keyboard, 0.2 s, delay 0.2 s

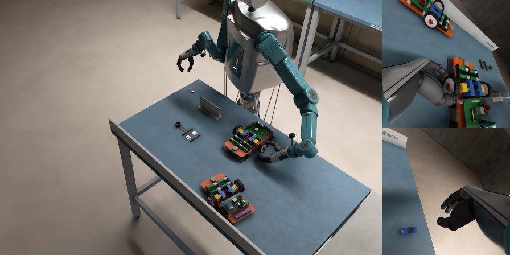R -38 1266 1804, -4 100 -8, -99 -3 16, 21, tips 15 29 124, 24 65 125, 6 65 125. L 350 1341 1249, -51 28 81, 61 -55 57, 51, tips 17 -14 124, 24 -80 125, 6 -81 125. Base. Camera 1389, 0 69 72, 100 0 0

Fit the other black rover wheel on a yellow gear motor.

L> a4 w3 x15
